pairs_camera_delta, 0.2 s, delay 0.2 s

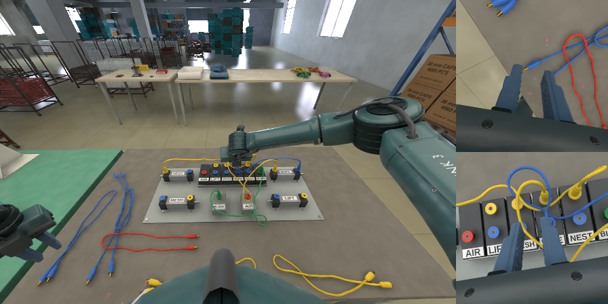R 25 32 644, -4 27 96, 100 -4 5, 21. L -457 247 383, 0 78 63, 62 -49 62, 24. Base. Head -2 39. Camera 585, 0 -78 -63

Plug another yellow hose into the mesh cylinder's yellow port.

R: position x=-39 y=+29 z=-53 rotation rx=-3.5 ry=+13.0 rz=+10.5 | L: position x=+0 y=+0 z=+0 | head pan=+0.1 tilt=+0.0
